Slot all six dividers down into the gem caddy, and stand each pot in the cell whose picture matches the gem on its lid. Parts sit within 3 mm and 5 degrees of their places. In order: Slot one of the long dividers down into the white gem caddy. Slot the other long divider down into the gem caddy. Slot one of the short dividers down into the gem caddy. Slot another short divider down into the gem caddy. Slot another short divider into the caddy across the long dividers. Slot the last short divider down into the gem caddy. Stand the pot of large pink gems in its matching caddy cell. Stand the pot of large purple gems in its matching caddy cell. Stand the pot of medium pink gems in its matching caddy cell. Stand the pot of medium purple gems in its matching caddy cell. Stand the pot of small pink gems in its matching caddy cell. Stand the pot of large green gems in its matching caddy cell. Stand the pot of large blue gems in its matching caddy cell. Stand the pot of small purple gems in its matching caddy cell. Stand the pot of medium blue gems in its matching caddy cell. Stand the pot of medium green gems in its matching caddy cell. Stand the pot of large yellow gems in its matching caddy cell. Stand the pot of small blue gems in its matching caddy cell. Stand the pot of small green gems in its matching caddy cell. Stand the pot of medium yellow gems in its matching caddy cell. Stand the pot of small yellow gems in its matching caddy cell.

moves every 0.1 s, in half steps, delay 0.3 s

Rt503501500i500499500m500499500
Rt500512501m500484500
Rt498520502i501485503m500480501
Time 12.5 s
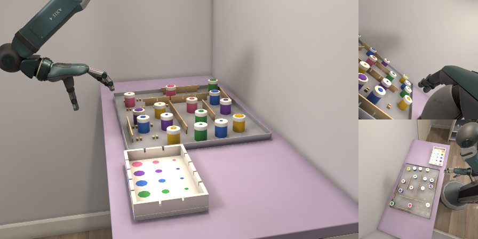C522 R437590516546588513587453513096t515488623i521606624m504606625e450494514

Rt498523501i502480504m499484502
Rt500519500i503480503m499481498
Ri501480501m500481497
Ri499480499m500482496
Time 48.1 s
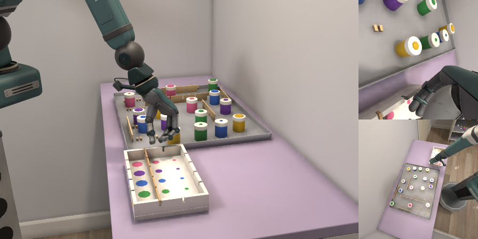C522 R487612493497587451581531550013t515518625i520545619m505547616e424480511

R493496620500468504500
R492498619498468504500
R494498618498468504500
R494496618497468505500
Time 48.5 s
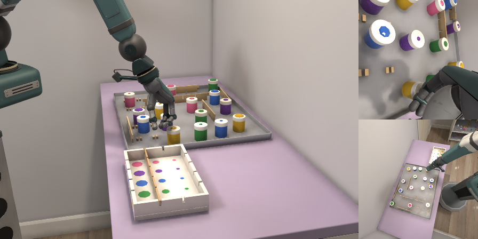C522 R486611515505586450566535566013t515518625i520545619m505547616e423478522

R494496618497468505500
R493498620497468505500
R494498618498468504500
R493498617498470504500
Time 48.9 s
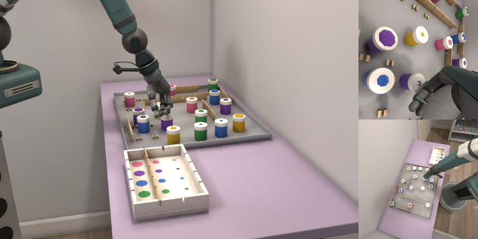C522 R485611538513586450548538579013t515518625i520545619m505547616e422478533

R493496617498470504500
R493496617497470505500
R493496617495472504500
R493496617496472503500
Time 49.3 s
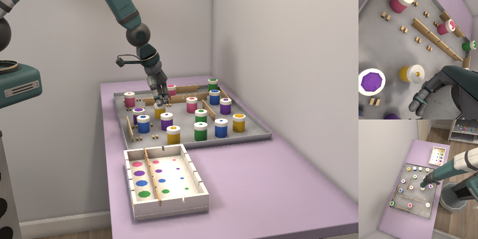C522 R484610561522585452529541586013t515518625i520545619m505547616e421480543

R491496616496472503500
R492498614496474503500
R492498610496476503500
R494500602497478501500
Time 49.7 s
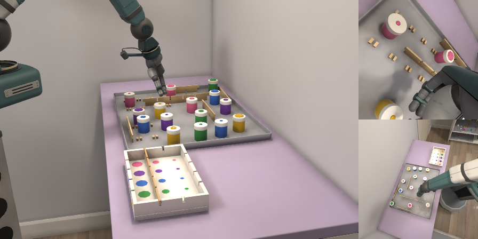C522 R483609584529584455509544589013t515518625i520545619m505547616e420484554

R494512572499486502500
R495524543500492500500
R498520517
hold
